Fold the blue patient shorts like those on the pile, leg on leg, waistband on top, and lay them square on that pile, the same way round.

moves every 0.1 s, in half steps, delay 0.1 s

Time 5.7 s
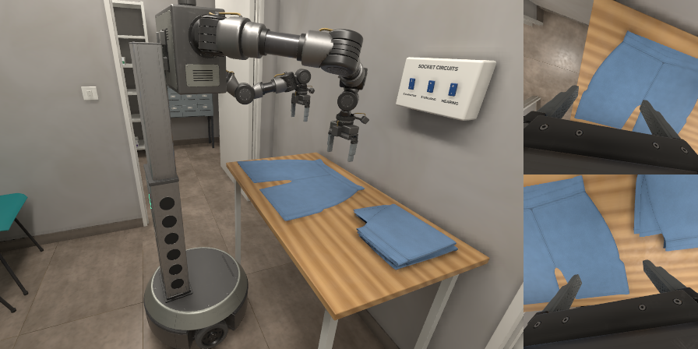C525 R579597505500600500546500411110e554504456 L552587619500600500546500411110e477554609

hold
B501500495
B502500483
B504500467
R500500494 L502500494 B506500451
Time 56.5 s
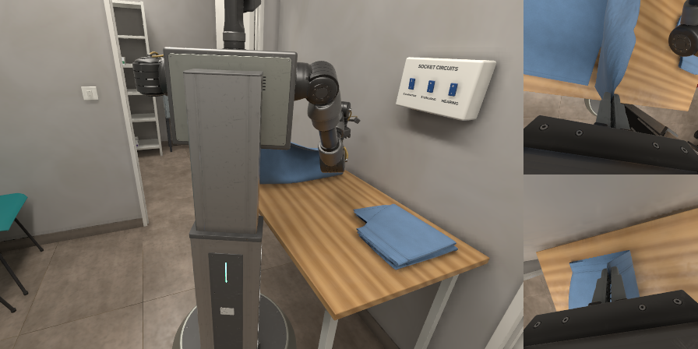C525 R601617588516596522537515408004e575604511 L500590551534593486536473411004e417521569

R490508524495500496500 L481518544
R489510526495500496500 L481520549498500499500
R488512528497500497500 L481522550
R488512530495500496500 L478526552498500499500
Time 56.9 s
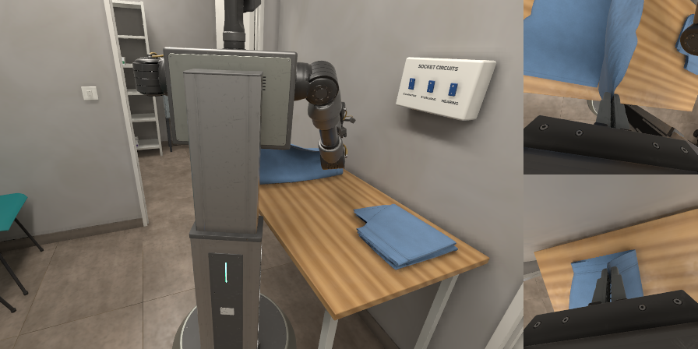C525 R599619593519596519537511408004e575602515 L496594560534593484536472411004e412524569

R488514530495500496500 L477530554
R488516530495500496500 L478532552499500497500
R488520530493500496500 L480534552499500497500
R488520528493500496500 L478538552498498499500
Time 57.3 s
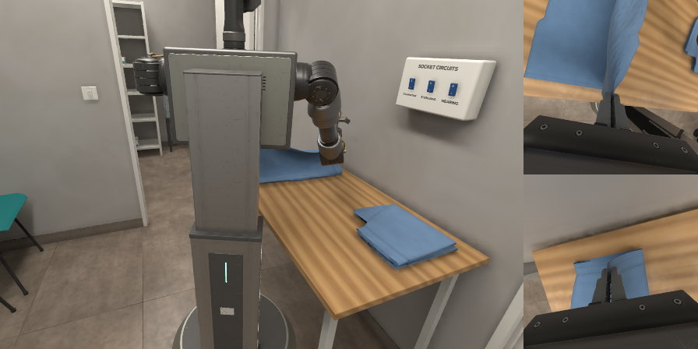C525 R596623599522597514537505407004e574598521 L492601571535592483535470411004e409529569

R488520528495500496500 L478540552498498499500
R488520528495500496500 L479542550498500499500e502514501
R488522528493500496500 L481542549498500499500e508514501
R489522526494500494500 L482544547498500499500e511516499
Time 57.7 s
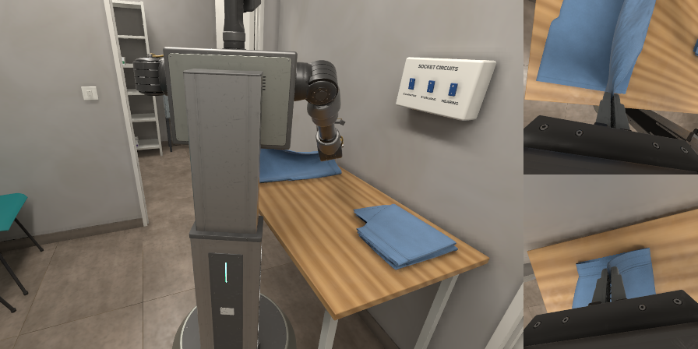C525 R594627605525597509537499407004e573595526 L487610582535592481536468412004e409532569

R489524526494500494500 L482546547498500499500
R490524524493500496500 L481548544498500499500
R490526524493500496500 L481548542498500499500
R490526522493500496500 L485548539498500499500
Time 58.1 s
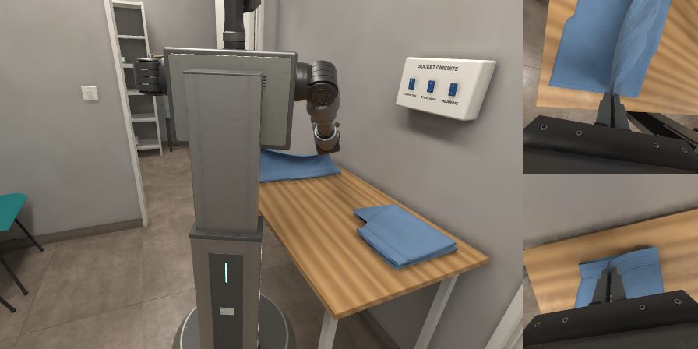C525 R591634611529596503537492407004e570591532 L483621593536591479535466413004e413537569

R493526521493500496500 L485550539498500499500
R494526519495498496500 L486552535498500499500
R492526518495498496500 L486550533
R492526516495500496500 L488550530498498499500
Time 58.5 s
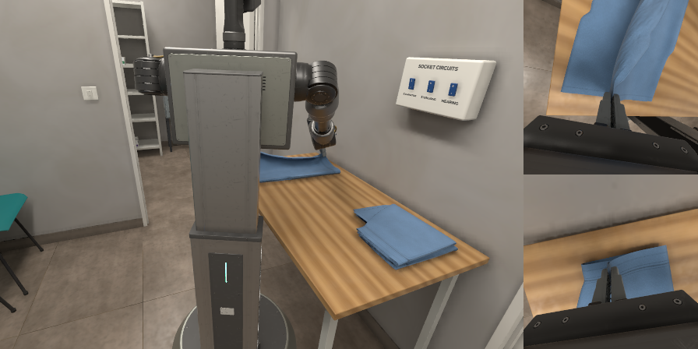C525 R590639615531595500537488408004e567586538 L480631600537590478535465413004e421543567

R493524514495500496500 L489550526
R494526513495500496500 L490548522498500499500
R496524511495500496500 L493546521
R497522509495500496500 L494542517
